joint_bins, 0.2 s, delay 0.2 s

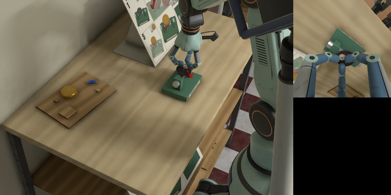R joints 36 5 119 9 46 -134, 303 -223 95, 0 -1 -100, -4 100 -1, 16, tips 0 -16 132, 14 7 132, -14 8 132. Torso joints 161. Base. Camera 2 884 1031, 27 -67 -70, -92 -40 3

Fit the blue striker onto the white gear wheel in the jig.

128 128 128 128 128 128 28 128 128 128 128 128 128 128 128 128 128 128 128 128
